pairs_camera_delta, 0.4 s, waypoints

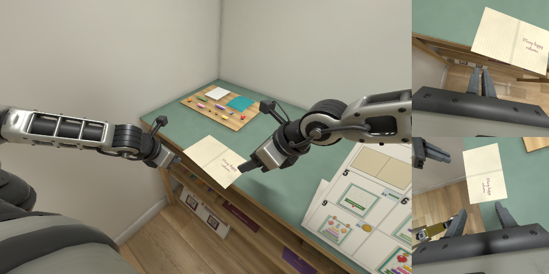R 119 62 454, -36 41 84, 70 -47 53, 62. L -102 73 579, 38 32 87, 75 44 -49, 7. Base. Head 30 42. Camera 1326, 0 -74 -67

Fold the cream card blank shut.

R: position x=-3 y=+25 z=+105 rotation rx=+0.6 ry=+2.2 rz=+1.7 | L: position x=+13 y=+8 z=+4 grip=+1 | base forward=+0 left=+0 turn_left=+0.0 | head pan=-0.1 tilt=+0.0
